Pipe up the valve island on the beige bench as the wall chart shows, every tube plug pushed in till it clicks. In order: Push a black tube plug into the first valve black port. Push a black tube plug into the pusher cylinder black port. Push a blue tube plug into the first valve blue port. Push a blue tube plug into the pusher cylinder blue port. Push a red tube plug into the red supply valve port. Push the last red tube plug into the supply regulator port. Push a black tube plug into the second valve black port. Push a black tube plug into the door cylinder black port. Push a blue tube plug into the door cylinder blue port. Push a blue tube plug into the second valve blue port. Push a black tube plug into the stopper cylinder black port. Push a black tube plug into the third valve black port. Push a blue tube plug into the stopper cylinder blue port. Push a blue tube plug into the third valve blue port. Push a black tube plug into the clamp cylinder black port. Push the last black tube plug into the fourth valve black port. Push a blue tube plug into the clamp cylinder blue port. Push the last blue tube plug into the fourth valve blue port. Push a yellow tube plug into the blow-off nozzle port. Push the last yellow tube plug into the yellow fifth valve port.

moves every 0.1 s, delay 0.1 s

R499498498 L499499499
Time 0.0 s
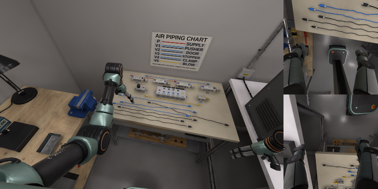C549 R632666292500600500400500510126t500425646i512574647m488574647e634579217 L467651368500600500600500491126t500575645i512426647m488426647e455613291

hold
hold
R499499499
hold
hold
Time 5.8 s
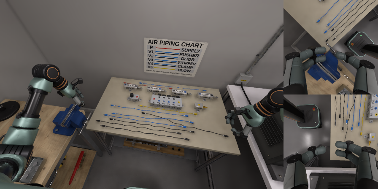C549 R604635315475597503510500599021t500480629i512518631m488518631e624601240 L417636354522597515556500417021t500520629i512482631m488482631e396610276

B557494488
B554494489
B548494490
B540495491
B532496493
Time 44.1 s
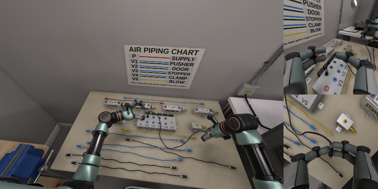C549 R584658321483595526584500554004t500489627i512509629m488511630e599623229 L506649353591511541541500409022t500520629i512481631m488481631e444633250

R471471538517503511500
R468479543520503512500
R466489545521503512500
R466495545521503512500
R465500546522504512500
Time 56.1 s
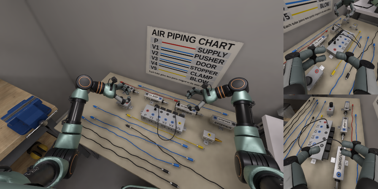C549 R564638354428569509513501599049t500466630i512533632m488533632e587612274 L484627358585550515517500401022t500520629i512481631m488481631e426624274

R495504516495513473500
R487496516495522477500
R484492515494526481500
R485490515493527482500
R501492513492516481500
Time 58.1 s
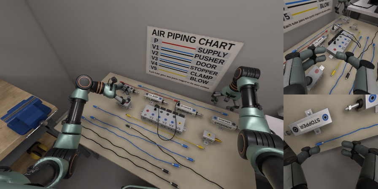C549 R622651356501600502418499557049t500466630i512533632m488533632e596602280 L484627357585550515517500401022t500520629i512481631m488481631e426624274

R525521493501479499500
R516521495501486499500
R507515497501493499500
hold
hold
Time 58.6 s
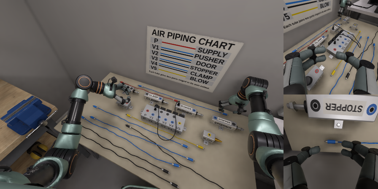C549 R632661354501600503405500532049t500466630i512533632m488533632e599601279 L483627357585550515517500401022t500520629i512481631m488481631e426624274

hold
hold
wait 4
R499507498500506500500
R499514498500512500500
R499516499500509500500
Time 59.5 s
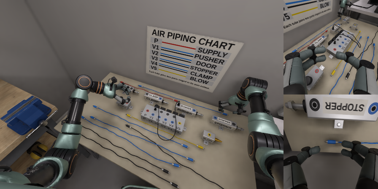C549 R632664353501600503409500540049t500466630i512533632m488533632e598601279 L483627357585550515517500401022t500520629i512481631m488481631e426624274

R499513500
R499509499
R500506499
R500503499
R500501497
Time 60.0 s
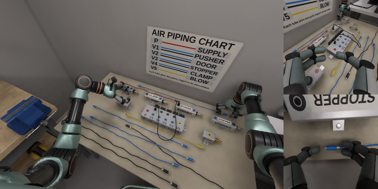C549 R632670354501600503410500543049t500466630i512533632m488533632e598600280 L484627357585550515517500401022t500520629i512481631m488481631e426624274

R505500492
R511500487
R514500485499500500500
R514501484
R513501484499500501500i500500501
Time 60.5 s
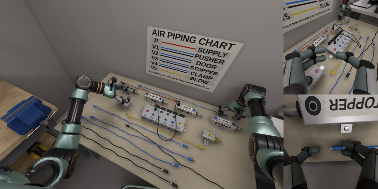C549 R638670349501600503410500543050t500466630i512533631m488533632e601602276 L484627357585550515517500401022t500520629i512481631m488481631e426624274

R513501485498500501500
R514500484
R512500485499500500500
R507499490
R500496496
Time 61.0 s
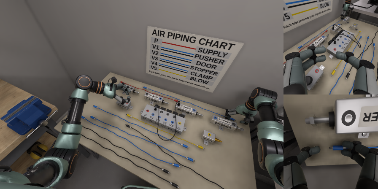C549 R644670342500600501410500543050t500466631i512534632m488533632e605602272 L483627358585550515517500401022t500520629i512481631m488481631e426624274

R497488499
R498480500
R499477499
R499478499
R499486499
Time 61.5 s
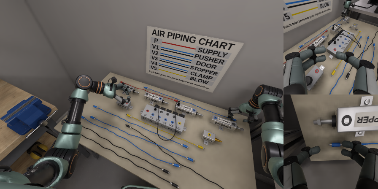C549 R643662342500600501410500543050t500466631i512533632m488533632e607602270 L484627357585550515517500401022t500520629i512481631m488481631e426624274

hold
hold
Rt500504499i500496498m500496499
R499498499t500511499i500488498m500488499
Rt500511499
Rt500507499i500489499m500489499
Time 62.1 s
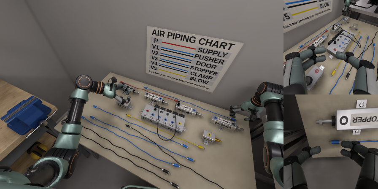C549 R643660342500600500410500543037t500473630i512527631m488527631e607602271 L483627357585550515517500401022t500520629i512481631m488481631e426624274

Rt500503500i500495500
Ri500496500
hold
Rt500503500i500499500
Rt500500499i500499500m500498500
Rt500504497i500496498m500496498
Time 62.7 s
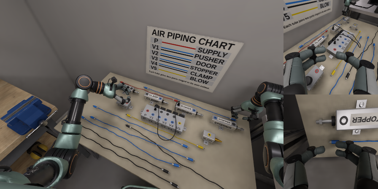C549 R643660342500600500410500543022t500479629i512518630m488518630e607602271 L483627357585550515517500401022t500520629i512481631m488481631e426624274

R499497499500501500500t500501499i500499500m500499500
R498491500500506500500t500501501i500501501m500501501
R498483500500513500500i500502501m500502501
R497478501500522500500
R496477501500528500500m500501500
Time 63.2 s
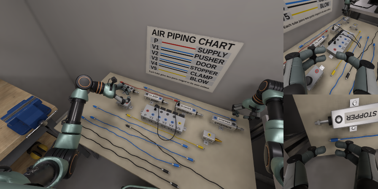C549 R642654343500600500420500560021t500480630i512518631m488518631e608601271 L483627357585550515517500401022t500520629i512481631m488481631e426624274

R496482501499530500500
R496489501499531500500
R495495502500531500500
R495498502500531500500
R496501501500531500500
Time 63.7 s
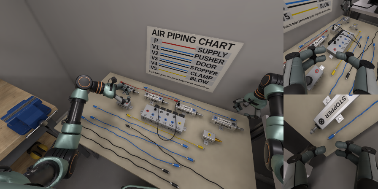C549 R640649344500600499472500596021t500480630i512518631m488518631e607600272 L483627357585550515517500401022t500520629i512481631m488481631e426624274

R496505501500530500500
R496516501500526500500
R497526501500520500500
R498529500500512500500
R498523499
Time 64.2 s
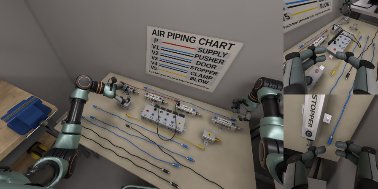C549 R639659345499600499508501600021t500480630i512518631m488518631e604601274 L483627357585550515517500401022t500520629i512481631m488481631e426624274

R499513498
hold
hold
hold
R499505499501503499500
R498511500501505499500
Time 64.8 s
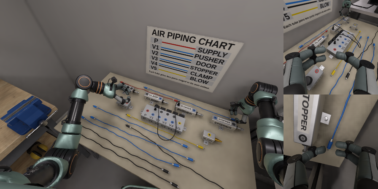C549 R639663345500600499509501600021t500480630i512518631m488518631e604602274 L483627357585550515517500401022t500520629i512481631m488481631e426624274

R497513499501504500500
R497512499
R497511499
R497509500
hold
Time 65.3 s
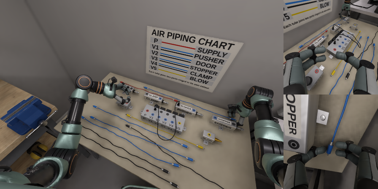C549 R639670345500600500513500599021t500480630i512518631m488518631e602602275 L483627357585550515517500401022t500520629i512481631m488481631e426624274

hold
hold
Rt500505500i500495500m500495500
R496502499
hold
Rt500503500i500495500m500495500
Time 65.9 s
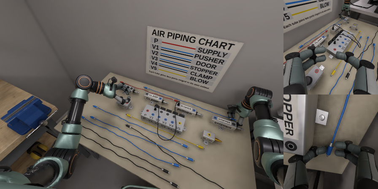C549 R639670345500600500513500599013t500484629i512515630m488514630e602602275 L483627358585550515517500401022t500520629i512481631m488481631e426624274

Rm500496500
Rt500503500i500496500m500496500
Rt500498501i500501501m500496501
Rm500496501
Rt500505497i500496498m500496498
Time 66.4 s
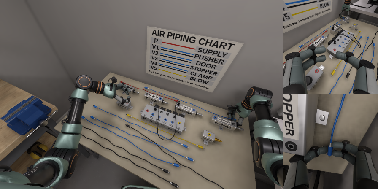C549 R639670346500600501513499599009t500484629i512512630m488509631e602602275 L483627358585550515517500401022t500520629i512481631m488481631e426624274

Rt500512493i500490495m500493495
Rt500518489i500486492m500490492
Ri500487493m500488493
R496494500
R494482501500500501500t500515491
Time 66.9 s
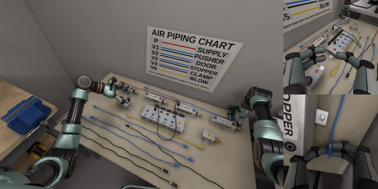C549 R639670345500600501513499599004t500488628i512509629m488509629e602602274 L483627358585550515517500401022t500520629i512481631m488481631e426624274

R490465500501502504500t500515491i500487493m500487493
R486450497501505508500
R486446489501510508500
R486446480501516506500
R483453478501522504500
